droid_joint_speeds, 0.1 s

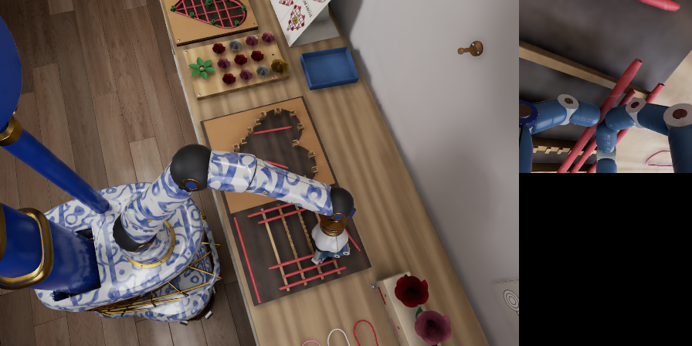R joints -12 30 -37 87 0 62 70, 536 -200 43, 0 -32 -95, 0 -95 32, 4, tips 0 -14 132, 6 5 132, -6 5 133. Torso joints 286. Base. Camera 258 -270 1092, 15 31 -94, 95 -29 6

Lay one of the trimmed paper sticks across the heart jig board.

[-0.20, -0.18, 0.02, -0.05, 0.01, 0.28, 0.16, 1.00, 0.000, 0.000, 0.000, 0.000, 0.000, 0.000, 0.000, 0.000, 0.000, 0.000, 0.000, 0.000, 0.00]
